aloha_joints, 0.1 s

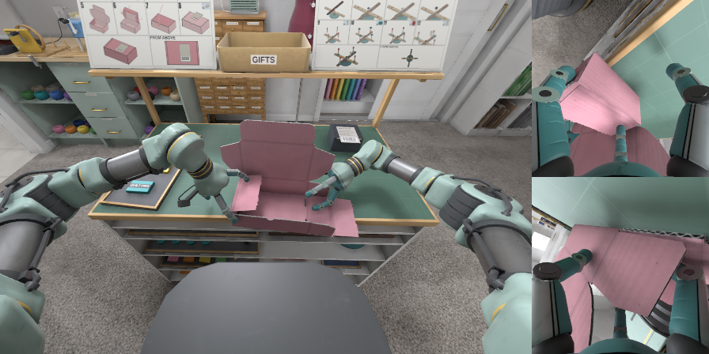R joints 67 38 -80 62 -68 100 -42, 501 -136 51, -34 85 -41, -93 -37 0, 87, tips 0 -53 147, 40 31 147, -45 26 146. L joints 70 40 -71 116 -137 102 117, 472 115 67, 16 -27 -95, 26 94 -22, 139, tips 0 77 146, 64 -40 147, -70 -40 146. Torso joints 253. Base. Head 0 46. Camera 101 1 545, 69 0 -72, 0 -100 0
[1.218, 0.697, -1.231, 2.027, -2.390, 1.772, 2.040, 0.98, 0.000, 0.077, 0.146, 0.064, -0.040, 0.147, -0.070, -0.040, 0.146, 1.163, 0.663, -1.400, 1.076, -1.186, 1.749, -0.737, 0.62, 0.000, -0.053, 0.147, 0.040, 0.031, 0.147, -0.045, 0.026, 0.146, 0.253, 0.000, 0.000, 0.000, 0.001, 0.803]

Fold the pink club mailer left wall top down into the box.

[1.211, 0.742, -1.240, 2.022, -2.323, 1.708, 1.841, 0.96, 0.000, 0.077, 0.146, 0.065, -0.040, 0.147, -0.066, -0.039, 0.148, 1.132, 0.647, -1.399, 1.035, -1.191, 1.751, -0.826, 0.81, 0.000, -0.050, 0.147, 0.093, 0.026, 0.132, -0.045, 0.026, 0.146, 0.252, 0.000, 0.000, 0.000, 0.002, 0.803]
